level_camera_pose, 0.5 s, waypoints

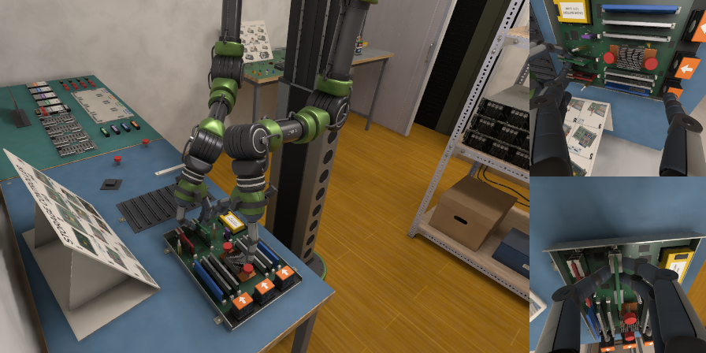R -148 655 695, 13 99 -3, 75 -8 66, 8, tips 0 -16 144, 12 12 146, -12 6 145. L -35 551 560, -28 95 11, 59 26 -77, 126, tips 0 75 145, 12 -74 147, -12 -74 146. Base. Camera 702, 4 57 82, 100 -7 0
R463664424513599497575492566008t500500500i500500500m500500500 L491638390472595511559526423126t500500500i500500500m500500500 B500500500

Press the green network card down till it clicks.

R463665424512599497574493566000t500514494i500488496m500491495 L491638390473596511559525423126t500499500
